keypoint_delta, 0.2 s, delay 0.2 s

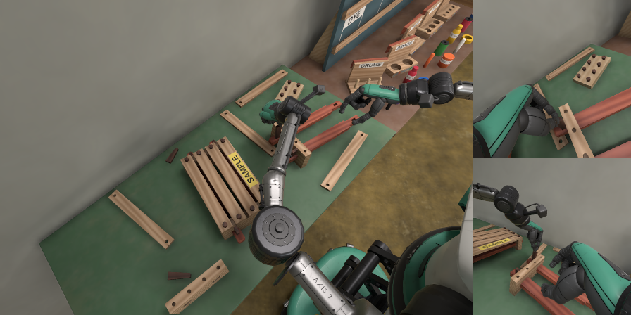R 308 618 514, -52 84 -16, -70 -32 64, 21, tips 15 22 124, 15 72 125, 6 43 74, -10 40 66, -21 39 59. L 106 695 561, 17 98 11, 57 -1 -82, 0, tips 15 -40 124, 17 -52 126, 7 -43 71, -10 -40 63, -21 -40 57. Base. Camera 828, -5 85 52, 100 6 0

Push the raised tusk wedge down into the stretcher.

R500500500503502497497499503t500500500i500500500m500500500r500500500l500500500 L500503500t500495498i501504499m500500498r500499499l500499498 B500500500
